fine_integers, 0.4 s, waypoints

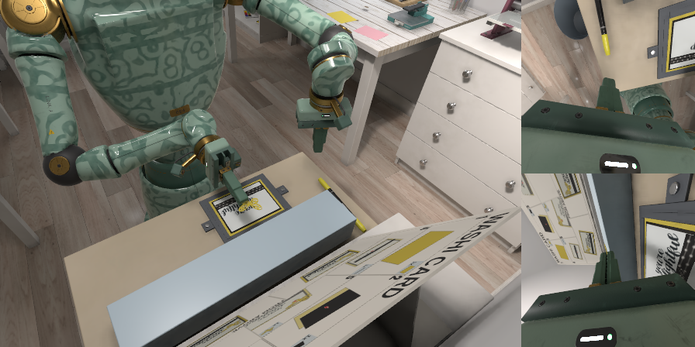R 556 -24 83, 98 1 -20, -20 -1 -98, 1. L 516 207 85, 1 0 -100, -48 -88 -1, 0. Base. Camera 945 -219 616, -58 36 -73, 53 85 0
55594,-2435,8340,-13677,13478,-11081,63,51645,20673,8528,-30390,7818,-138,0,0,0,0

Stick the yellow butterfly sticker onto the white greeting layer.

52213,3151,4206,-15111,15165,-9818,26,54033,14913,7320,-29379,11034,-129,0,-4,7,-4
